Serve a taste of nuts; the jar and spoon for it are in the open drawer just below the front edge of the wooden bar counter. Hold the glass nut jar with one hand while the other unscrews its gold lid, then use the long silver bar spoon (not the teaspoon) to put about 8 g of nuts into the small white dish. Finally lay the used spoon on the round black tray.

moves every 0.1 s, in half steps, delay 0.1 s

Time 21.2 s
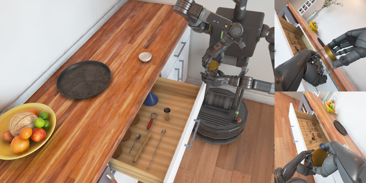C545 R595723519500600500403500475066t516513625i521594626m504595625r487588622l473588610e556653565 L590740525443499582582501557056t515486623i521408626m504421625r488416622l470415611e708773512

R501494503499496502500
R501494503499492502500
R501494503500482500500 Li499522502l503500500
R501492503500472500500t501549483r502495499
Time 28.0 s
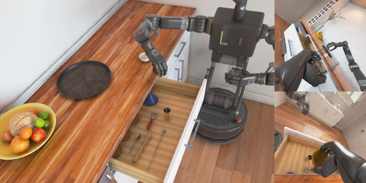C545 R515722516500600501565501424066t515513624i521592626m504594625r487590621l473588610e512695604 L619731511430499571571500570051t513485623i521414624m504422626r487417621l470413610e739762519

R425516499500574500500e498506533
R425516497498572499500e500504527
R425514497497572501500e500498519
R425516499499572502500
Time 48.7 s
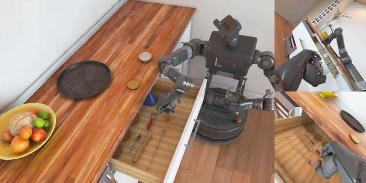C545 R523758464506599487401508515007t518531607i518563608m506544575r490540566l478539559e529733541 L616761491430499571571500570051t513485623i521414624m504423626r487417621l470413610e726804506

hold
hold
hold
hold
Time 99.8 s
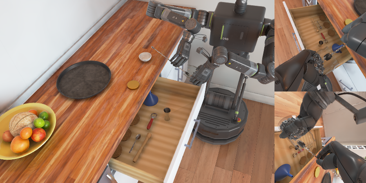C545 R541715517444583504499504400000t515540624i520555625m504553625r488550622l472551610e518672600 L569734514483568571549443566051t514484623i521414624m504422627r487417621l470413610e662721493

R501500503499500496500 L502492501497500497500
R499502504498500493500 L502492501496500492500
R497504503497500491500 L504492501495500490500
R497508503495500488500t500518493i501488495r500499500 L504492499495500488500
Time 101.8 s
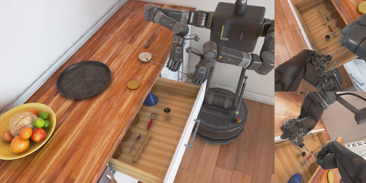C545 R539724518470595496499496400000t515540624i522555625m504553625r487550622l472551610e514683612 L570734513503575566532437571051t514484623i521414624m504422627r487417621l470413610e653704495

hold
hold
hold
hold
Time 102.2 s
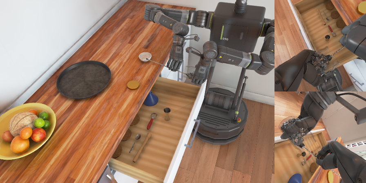C545 R539724518470595496499496400000t515540624i522555625m504553625r487550622l472551610e514683612 L570733514503575566532437571051t514484623i521414624m504422627r487417621l470413610e653704495

hold
hold
hold
hold
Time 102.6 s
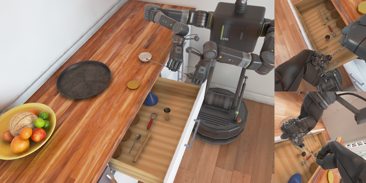C545 R539724518470595496499496400000t515540624i522555625m504553625r487550622l472551610e514683612 L570734514503575566532437571051t514484623i521414624m504422627r487417621l470413610e653704495

hold
hold
hold
hold
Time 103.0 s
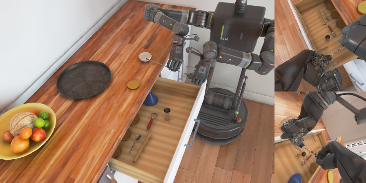C545 R539724518470595496499496400000t515540624i522555625m504553625r487550622l472551610e514683612 L570734514503575566532437571051t514484623i521414624m504422627r487417621l470413610e653704495

hold
hold
hold
hold
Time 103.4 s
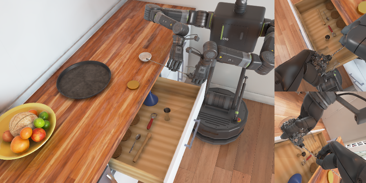C545 R539724518470595496499496400000t515540624i522555625m504553625r487550622l472551610e514683612 L570734513503575566532437571051t514484623i521414624m504422627r487417621l470413610e653704495

hold
hold
hold
hold
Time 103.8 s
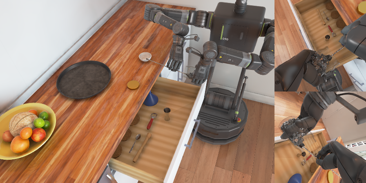C545 R539724518470595496499496400000t515540624i522555625m504553625r487550622l472551610e514683612 L570734513503575566532437571051t514484623i521414624m504422627r487417621l470413610e653704495

hold
hold
hold
hold
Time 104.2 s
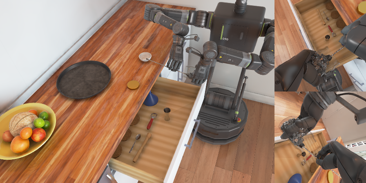C545 R539724518470595496499496400000t515540624i522555625m504553625r487550622l472551610e514683612 L570734513503575566532437571051t514484623i521414624m504422627r487417621l470413610e653704495

hold
hold
hold
hold
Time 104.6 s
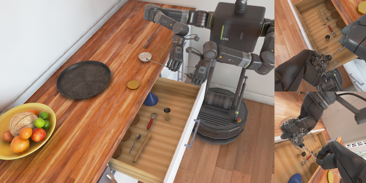C545 R539724518470595496499496400000t515540624i522555625m504553625r487550622l472551610e514683612 L570734513503575566532437571051t514484623i521414624m504422627r487417621l470413610e653704495

hold
hold
hold
hold
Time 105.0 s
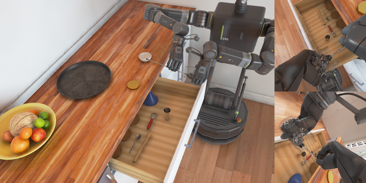C545 R539724518470595496499496400000t515540624i522555625m504553625r487550622l472551610e514683612 L570734514503575566532437571051t514484623i521414624m504422627r487417621l470413610e653704495

Rt501518493r500497498
hold
hold
hold
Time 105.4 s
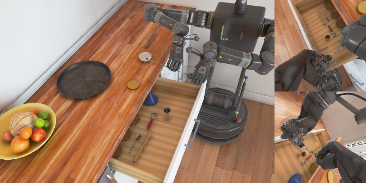C545 R539724518470595496499496400000t515540624i522555625m504553625r487550622l472551610e514683612 L570734513503575566532437571051t514484623i521414624m504422627r487417621l470413610e653704495

hold
hold
hold
hold
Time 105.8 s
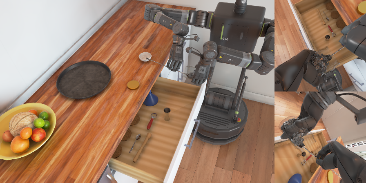C545 R539724518470595496499496400000t516540624i522555625m504553625r487550622l472551610e514683612 L570734513503575566532437571051t514484623i521414624m504422627r487417621l470413610e653704495

hold
hold
hold
hold
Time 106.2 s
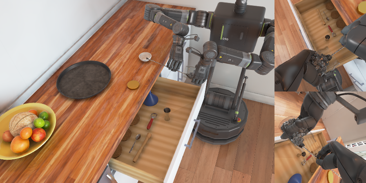C545 R539724518470595496499496400000t516540624i522555625m504553625r487550622l472551610e514683612 L570734513503575566532437571051t514484623i521414624m504422627r487417621l470413610e653704495

hold
hold
hold
hold
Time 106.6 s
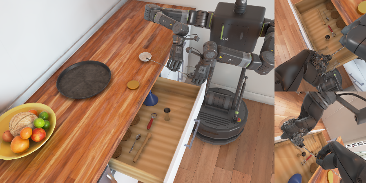C545 R539724518470595496499496400000t516540624i522555625m504553625r487550622l472551610e514683612 L570734513503575566532437571051t514484623i521414624m504422627r487417621l470413610e653704495

hold
hold
hold
hold
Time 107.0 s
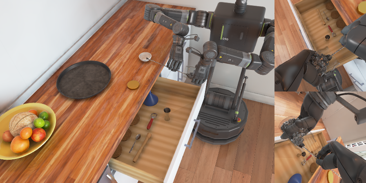C545 R539724518470595496499496400000t516540624i522555625m504553625r487550622l472551610e514683612 L570734514503575566532437571051t514484623i521414624m504422627r487417621l470413610e653704495

hold
hold
hold
hold
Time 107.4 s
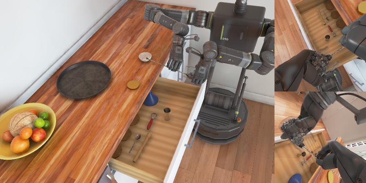C545 R539724518470595496499496400000t516540624i522555625m504553625r487550622l472551610e514683612 L570734513503575566532437571051t514484623i521414624m504422627r487417621l470413610e653704495

hold
hold
hold
hold
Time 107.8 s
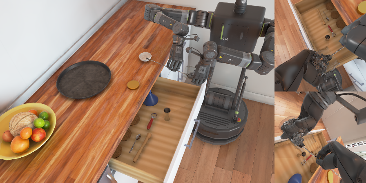C545 R539724518470595496499496400000t516540624i522555625m504553625r487550622l472551610e514683612 L570734513503575566532437571051t514484623i521414624m504422627r487417621l470413610e653704495

hold
hold
hold
hold
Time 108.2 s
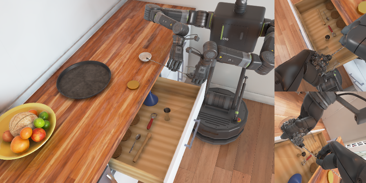C545 R539724518470595496499496400000t516540624i522555625m504553625r487550622l472551610e514683612 L570734513503575566532437571051t514484623i521414624m504422627r487417621l470413610e653704495

hold
hold
hold
hold
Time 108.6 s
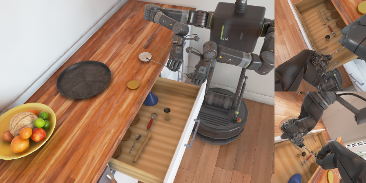C545 R539724518470595496499496400000t516540624i522555625m504553625r487550622l472551610e514683612 L570734513503575566532437571051t514484623i521414624m504422627r487417621l470413610e653704495

hold
hold
hold
hold
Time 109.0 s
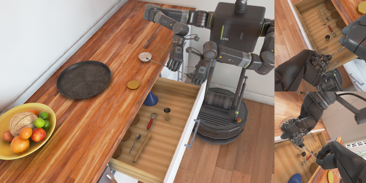C545 R539724518470595496499496400000t516540624i522555625m504553625r487550622l472551610e514683612 L570734513503575566532437571051t514484623i521414624m504422627r487417621l470413610e653704495

hold
hold
hold
hold
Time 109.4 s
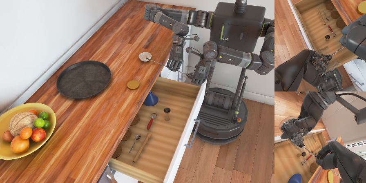C545 R539724518470595496499496400000t516540624i522555625m504553625r487550622l472551610e514683612 L570734513503575566532437571051t514484623i521414624m504422627r487417621l470413610e653704495

hold
hold
hold
hold
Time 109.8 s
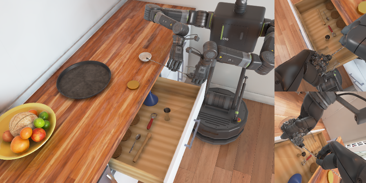C545 R539724518470595496499496400000t516540624i522555625m504553625r487550622l472551610e514683612 L570734513503575566532437571051t514484623i521414624m504422627r487417621l470413610e653704495

hold
hold
hold
R501498503
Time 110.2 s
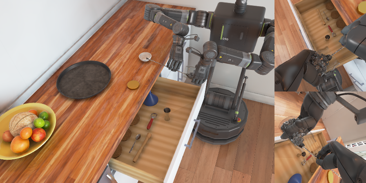C545 R539724518470595496499496400000t516540624i522555625m504553625r487550622l472551610e514683612 L570734513503575566532437571051t514484623i521414624m504422627r487417621l470413610e653704495

R499498502499500497500
R497500503497500495500
R495500503499500491500i499489495m500495497r501497499
R493500502497500491500
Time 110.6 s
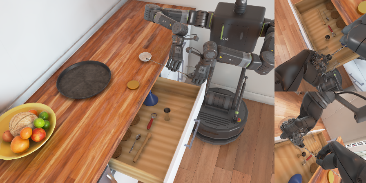C545 R538724518472596496499495400000t516540624i522555625m504553625r487550622l472551610e513684613 L570734513503575566532437571051t514484623i521414624m504422627r487417621l470413610e653704495

R491500503497500489500
R492502504495500488500
R492502504496500486500
R492504504495498484500
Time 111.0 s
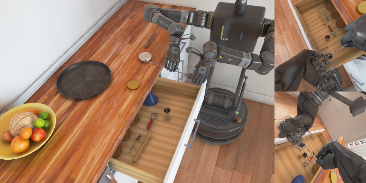C545 R537725518479598494499493400000t516540624i522555625m504552624r487549622l472551610e513686616 L570734514503575566532437571051t514484623i521414624m504422627r487417621l470413610e653704495

R492504504495500484500
R494506504495500484500
R495504503495500484500
R497506503495500484500e501510517
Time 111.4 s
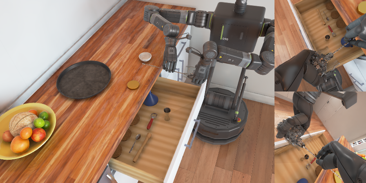C545 R535726519490599491498490400000t516540624i522555625m504552624r487549622l472551610e513689621 L570734514503575566532437571051t514484623i521414624m504422627r487417621l470413610e653704495

R497504503495500482500
R499504504495500482500
R499506504495500482500
R501504503495500482500
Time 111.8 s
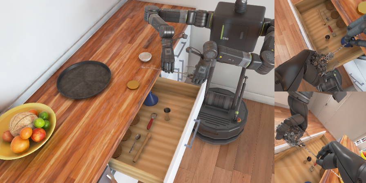C545 R534728519503599487497488401000t516540624i522555625m504552624r487549622l472551610e513691624 L570733514503575566532437571051t514484623i521414624m504422627r487417621l470413610e653704495

R501504503494500481500
R502502501494500481500
R504502501495500484500
R504500501497500489500
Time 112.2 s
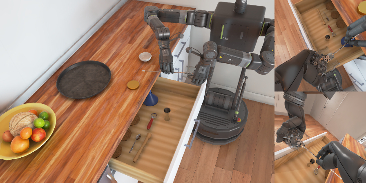C545 R534729519515597484495484401000t516540624i522555625m504552624r487549622l472551610e513694627 L570734513503575566532437571051t514484623i521414624m504422627r487417621l470413610e653704495

R504500501498500493500
Rt500519492m501496498
hold
hold
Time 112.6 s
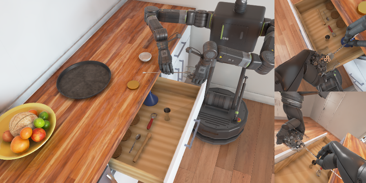C545 R535730519521596482494483402000t516540624i522555625m504552624r487549622l472551610e513695628 L570734514503575566532437571051t514484623i521414624m504422627r487417621l470413610e653704495

hold
hold
hold
hold
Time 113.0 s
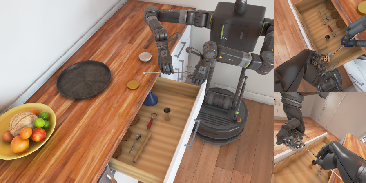C545 R535730519521596482494483402000t516540624i522555625m504553624r487549622l472551610e513695628 L570734513503575566532437571051t514484623i521414624m504422627r487417621l470413610e653704495

hold
hold
hold
hold
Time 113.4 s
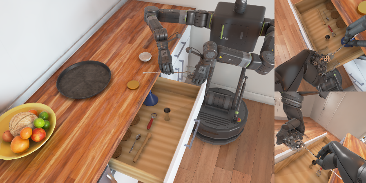C545 R535730519521596482494483402000t516540624i522555625m504553624r487549622l472551610e513695628 L570734513503575566532437571051t514484623i521414624m504422627r487417621l470413610e653704495

hold
hold
hold
hold
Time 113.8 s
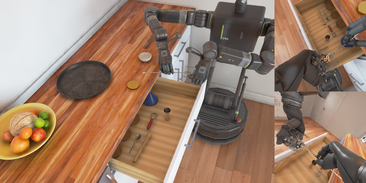C545 R535730519521596482494483402000t516540624i522555625m504553624r487549622l472551610e513695628 L570734514503575566532437571051t514484623i521414624m504422627r487417621l470413610e653704495

hold
hold
hold
hold
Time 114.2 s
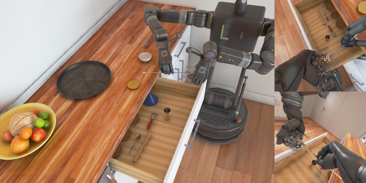C545 R535730519521596482494483402000t516540624i522555625m504553624r487549622l472551610e513695628 L570734514503575566532437571051t514484623i521414624m504422627r487417621l470413610e653704495

hold
hold
hold
hold
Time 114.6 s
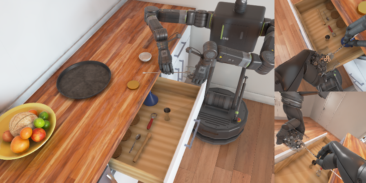C545 R535730519521596482494483402000t516540624i522555625m504553624r487549622l472551610e513695628 L570734514503575566532437571051t514484623i521414624m504422627r487417621l470413610e653704495

hold
hold
hold
hold
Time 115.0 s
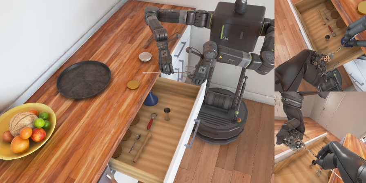C545 R535730519521596482494483402000t516540624i522555625m504553624r487549622l472551610e513695628 L570734514503575566532437571051t514484623i521414624m504422627r487417621l470413610e653704495

hold
hold
hold
hold
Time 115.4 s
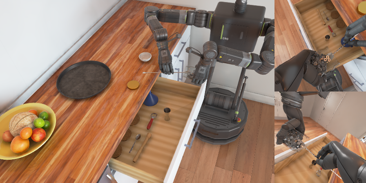C545 R535730519521596482494483402000t516540624i522555625m504553624r487549622l472551610e513695628 L570734514503575566532437571051t514484623i521414624m504422627r487417621l470413610e653704495

hold
hold
hold
hold
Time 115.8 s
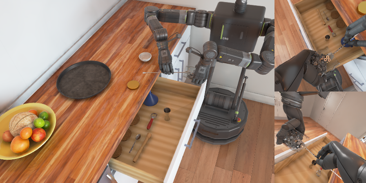C545 R535730519521596482494483402000t516540624i522555625m504553624r487549622l472551610e513695628 L570734514503575566532437571051t514484623i521414624m504422627r487417621l470413610e653704495

hold
hold
hold
hold
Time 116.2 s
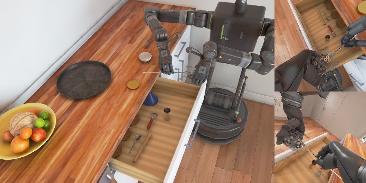C545 R535730519521596482494483402000t516540624i522555625m504553624r487549622l472551610e513695628 L570734514503575566532437571051t514484623i521414624m504422627r487417621l470413610e653704495

hold
hold
hold
hold
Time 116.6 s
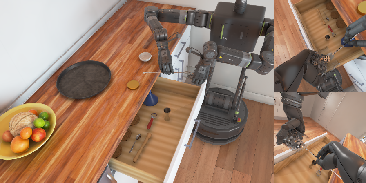C545 R535730519521596482494483402000t516540624i522555625m504553624r487549622l472551610e513695628 L570734514503575566532437571051t514484623i521414624m504422627r487417621l470413610e653704495

hold
hold
hold
Ri498488495r501497499
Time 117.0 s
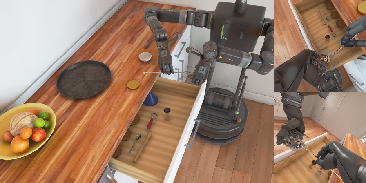C545 R535730519521596482494483402000t516540624i522555625m504553624r487549622l472551610e513695628 L570734514503575566532437571051t514484623i521414624m504422627r487417621l470413610e653704495

hold
hold
hold
hold
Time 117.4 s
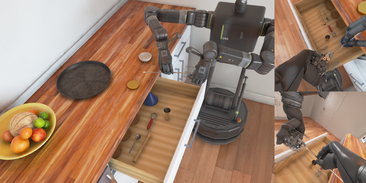C545 R535730519521596482494483402000t516540624i520555625m504552624r488549622l472551610e513695628 L570734514503575566532437571051t514484623i521414624m504422627r487417621l470413610e653704495

hold
hold
hold
hold
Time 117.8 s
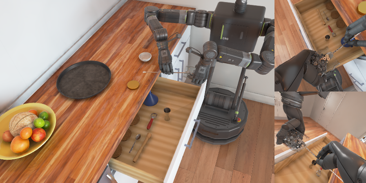C545 R535730519521596482494483402000t516540624i520555625m504552624r488549622l472551610e513695628 L570734514503575566532437571051t514484623i521414624m504422627r487417621l470413610e653704495

hold
hold
hold
hold
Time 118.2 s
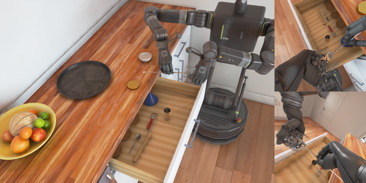C545 R535730519521596482494483402000t516540624i520555625m504552624r488549622l472551610e513695628 L570734514503575566532437571051t514484623i521414624m504422627r487417621l470413610e653704495

hold
hold
hold
hold
hold
